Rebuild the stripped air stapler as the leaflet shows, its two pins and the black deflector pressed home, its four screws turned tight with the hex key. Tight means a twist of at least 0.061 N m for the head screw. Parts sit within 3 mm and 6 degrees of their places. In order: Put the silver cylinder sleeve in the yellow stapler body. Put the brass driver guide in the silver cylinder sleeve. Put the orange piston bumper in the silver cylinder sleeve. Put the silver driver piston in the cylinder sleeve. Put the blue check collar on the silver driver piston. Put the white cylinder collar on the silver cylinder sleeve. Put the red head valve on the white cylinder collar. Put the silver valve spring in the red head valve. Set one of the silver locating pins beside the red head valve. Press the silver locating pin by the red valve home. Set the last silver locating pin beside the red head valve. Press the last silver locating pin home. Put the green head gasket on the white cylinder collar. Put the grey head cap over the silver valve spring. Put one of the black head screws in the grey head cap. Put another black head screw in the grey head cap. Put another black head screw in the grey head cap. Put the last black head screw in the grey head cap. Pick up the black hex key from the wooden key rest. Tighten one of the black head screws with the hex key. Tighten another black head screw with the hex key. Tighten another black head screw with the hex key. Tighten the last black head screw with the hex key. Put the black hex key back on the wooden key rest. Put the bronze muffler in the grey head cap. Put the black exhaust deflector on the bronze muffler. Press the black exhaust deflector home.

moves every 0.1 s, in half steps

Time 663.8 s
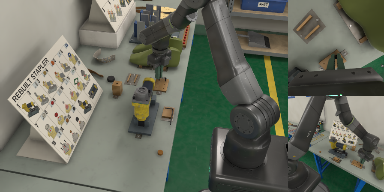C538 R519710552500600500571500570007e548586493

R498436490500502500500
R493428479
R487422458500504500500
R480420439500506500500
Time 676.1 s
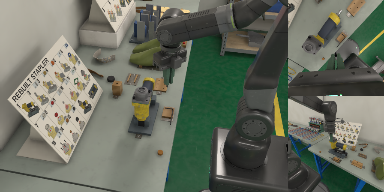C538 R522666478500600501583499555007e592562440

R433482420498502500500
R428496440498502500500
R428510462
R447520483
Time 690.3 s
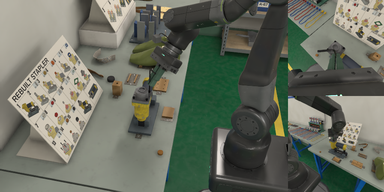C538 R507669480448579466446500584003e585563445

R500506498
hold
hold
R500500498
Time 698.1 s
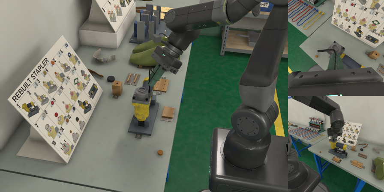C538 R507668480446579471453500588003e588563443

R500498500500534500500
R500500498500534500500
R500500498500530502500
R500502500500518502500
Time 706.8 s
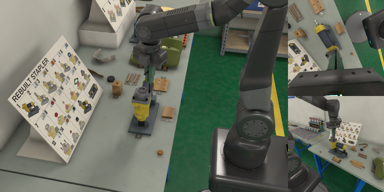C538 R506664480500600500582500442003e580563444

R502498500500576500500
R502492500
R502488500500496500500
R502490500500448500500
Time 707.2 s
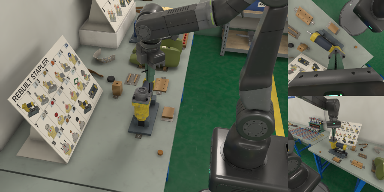C538 R506663480500600500555500416003e581563443

R500496500500412500500
R500500500500396500500
R500500498500394500500
R500500498500394500500
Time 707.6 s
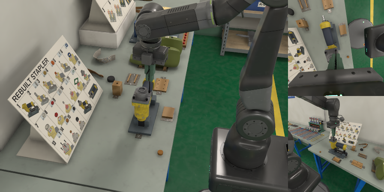C538 R506663479500600500597500475003e581563443

R500500500500394500500
R500498500500394500500
R500498500500394500500
R502500500500394500500
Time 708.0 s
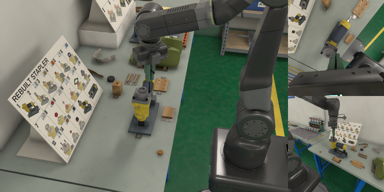C538 R506663479500600500585500553003e581563444

R502500500500394500500
R500500500500394502500
R500500500500394502500
R502498500502394500500
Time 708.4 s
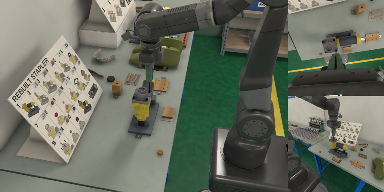C538 R506663479500600500529500596003e581563443

R502498500502394500500
R500500500500394500500
R500500500500394500500
R500500500500394500500
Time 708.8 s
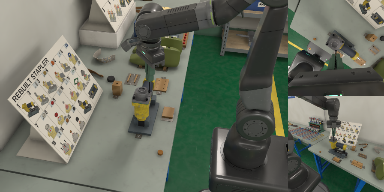C538 R506663480500600500442500582003e581563443

R502500500500394500500
R502500500500394500500
R500500500500394500500
R500498500500394500500
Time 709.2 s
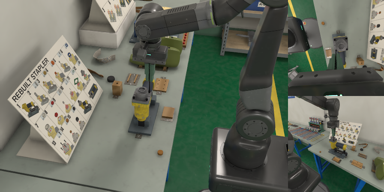C538 R506663480500600500401500514003e581563444

R500498500500394502500
R502500498500394502500
R502500498500394500500
R500500500500394500500
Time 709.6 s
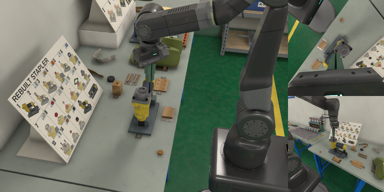C538 R506663479500600500422500438003e581563443

R500500500500402500500
R502502500500440500500
R502504500500478500500
R500506500
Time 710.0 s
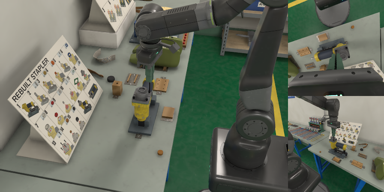C538 R506663479500600500459500409003e581563444

R500506500
R500506500
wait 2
R500498500
R500492500
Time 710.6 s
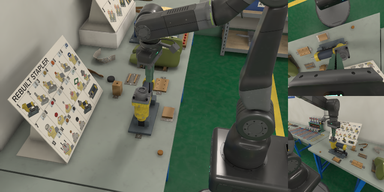C538 R506663480500600500459500409003e580563444

hold
R502498500
R502502500
R500506500
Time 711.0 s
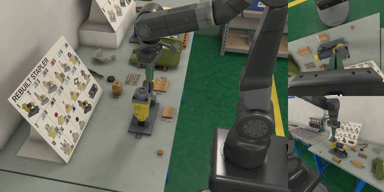C538 R506663480500600500459500409003e581563443

R500508500
R500508500
hold
hold
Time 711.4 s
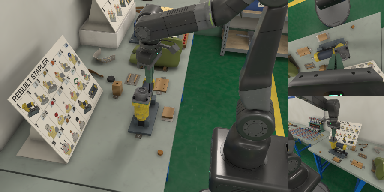C538 R506664480500600500459500409003e580563444

R502500500500546500500
R500500500500592500500
R500500500500606500500
R500500500500606500500
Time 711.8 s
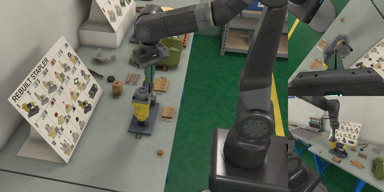C538 R506664480500600500418500443003e580563444

R500500498500606500500
R500500498500608500500
R500500498500608500500
R500500500500608500500
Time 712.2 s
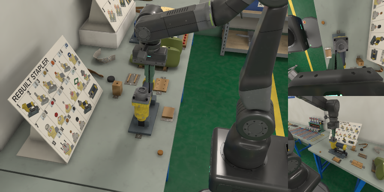C538 R506664480500600500402500522003e580563444

R500500500500608500500
R500500500500608502500
R500500498500608502500
R500500498500606500500
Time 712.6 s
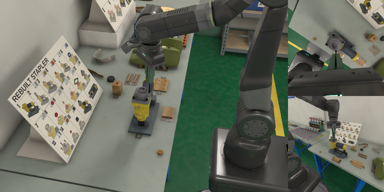C538 R506664480500600501459500591003e580563444

R500500500498606500500
R500500500498608502500
R500500500500608502500
R500500500500608500500
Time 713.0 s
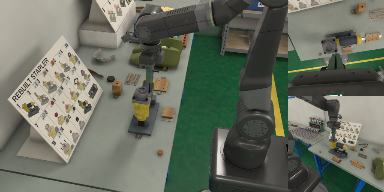C538 R506664480500600500529500596003e580563444

R500500500500608500500
R500500500500608500500
R500500500500608502500
R500500500500608502500
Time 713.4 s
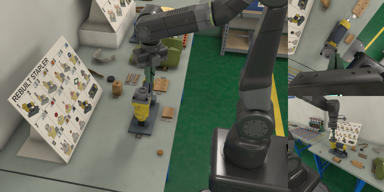C538 R506664480500600500590500543003e580563444

R500500500500606500500
R500500500500606500500
R500500500500608500500
R500500500500608500500
